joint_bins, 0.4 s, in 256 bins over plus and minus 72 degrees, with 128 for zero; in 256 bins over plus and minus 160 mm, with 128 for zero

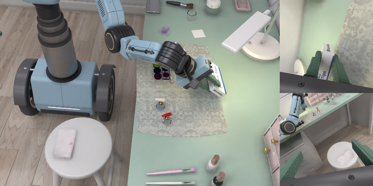R joints 19 31 -14 131 -102 70 -13, 385 -76 898, 29 88 -37, 92 -36 -15, 110. L joints 44 19 32 75 -49 -86 -46, 440 695 839, -5 77 -64, 7 -63 -77, 25. Torso joints 143. Camera 1069 474 1569, -62 -2 -79, -7 100 3

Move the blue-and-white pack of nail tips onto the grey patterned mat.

128 128 128 128 128 128 128 255 121 126 127 127 126 134 136 51 128
